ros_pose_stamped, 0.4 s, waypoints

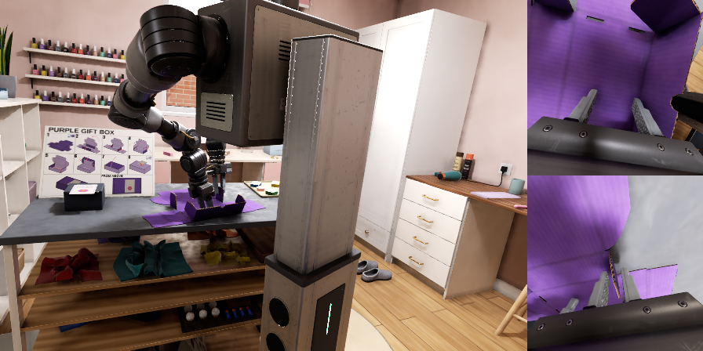R 569 -178 847, -24 1 -97, -4 -100 0, 22. L 449 -42 817, -2 -31 -95, -100 6 0, 62. Base. Camera -510 582 1238, 71 -67 -23, -67 -74 9
right_pose: {position: {x: 0.5688, y: -0.1779, z: 0.8470}, orientation: {x: -0.992, y: 0.022, z: 0.123, w: 0.003}}
right_gripper: {position: 0.0223}
left_pose: {position: {x: 0.4493, y: -0.0419, z: 0.8170}, orientation: {x: 0.677, y: -0.719, z: 0.109, w: 0.115}}
left_gripper: {position: 0.0620}
base: {forward: 0.0000, left: 0.0000, turn_left: 0.000}

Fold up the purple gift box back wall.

right_pose: {position: {x: 0.5705, y: -0.1787, z: 0.8454}, orientation: {x: -0.992, y: 0.022, z: 0.124, w: 0.003}}
right_gripper: {position: 0.0002}
left_pose: {position: {x: 0.4481, y: -0.0423, z: 0.8050}, orientation: {x: 0.675, y: -0.721, z: 0.106, w: 0.116}}
left_gripper: {position: 0.0622}
